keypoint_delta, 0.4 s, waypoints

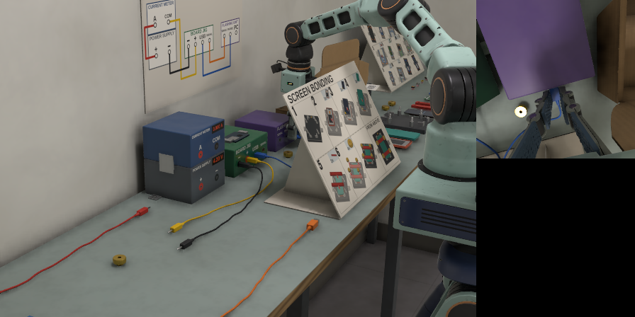R 162 607 1924, -2 100 7, 51 -5 86, 16. Base. Camera 659, 0 34 94, 100 0 0

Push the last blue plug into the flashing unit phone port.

R492500503505499517489500490 B500500500
